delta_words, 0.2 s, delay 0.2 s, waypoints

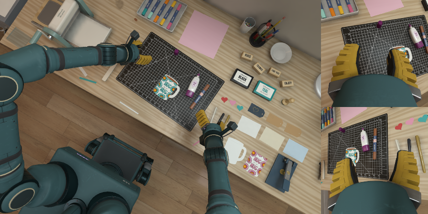R 206 806 44, 11 71 70, 83 32 -45, 71. L -67 817 327, 60 72 34, 54 -6 -84, 51. Camera 984, 1 99 11, 100 -1 0

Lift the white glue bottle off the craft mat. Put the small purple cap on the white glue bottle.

R left 15 down 49 away 80 tipnear 6 ccw 1 tipright 8 close 1 L right 77 down 43 away 28 tipnear 1 ccw 7 tipleft 4 close 1
